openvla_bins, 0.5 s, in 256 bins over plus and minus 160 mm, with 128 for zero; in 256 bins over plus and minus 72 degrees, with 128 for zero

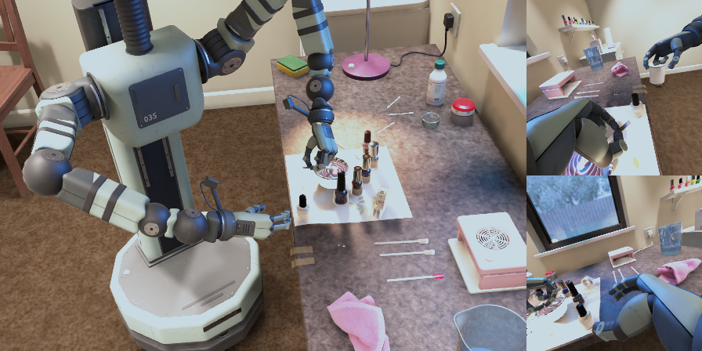R 23 80 1238, 47 -21 86, 87 27 -41, 47, tips 12 9 105, 20 69 106, 5 69 105, -8 34 56. L 116 -15 1387, -39 86 33, -55 -50 67, 0, tips 14 -30 90, 16 -45 92, 5 -38 54, -9 -36 48. Camera 955, -8 -77 -64

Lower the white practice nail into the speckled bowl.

128 128 128 128 128 128 149 128 128 128 128 128 128 128 128 128 128 128 128 133 137 138 128 128 128 0 128 128 128 128 128 128 128 128 128 128 128 128
